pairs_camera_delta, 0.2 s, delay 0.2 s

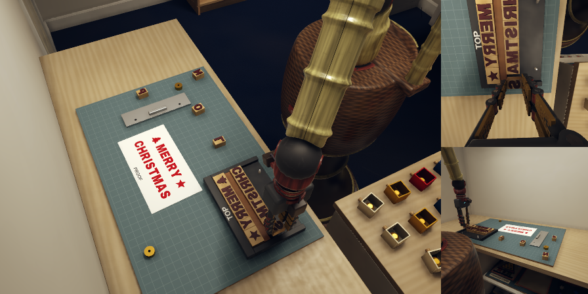R 137 182 872, 0 60 80, 89 -36 27, 33. Base. Camera 887, 0 -60 -80

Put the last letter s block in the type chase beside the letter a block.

position x=+0 y=+1 z=+5 rotation rx=+0.1 ry=-0.3 rz=-0.4 grip=-5 | base forward=+0 left=+0 turn_left=+0.0
